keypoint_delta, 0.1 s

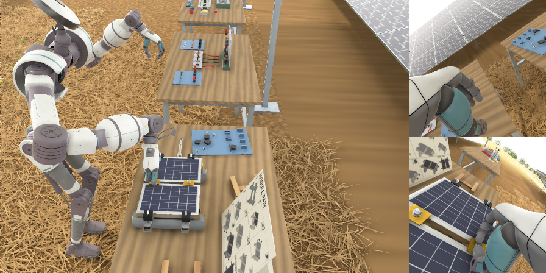R -197 1116 1283, 0 100 0, -6 0 -100, 1, tips 24 42 133, 29 71 136, 9 55 80. L -297 942 2273, 0 100 0, -100 0 3, 40, tips 21 -28 153, 33 -89 155, 9 -88 155. Base. Camera 1232, 1 56 83, 100 -2 0

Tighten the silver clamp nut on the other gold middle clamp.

R498499498491500504514500499t500499500i500502500m500500500 L500500499504500501495500501t500500500i500500500 B500500500
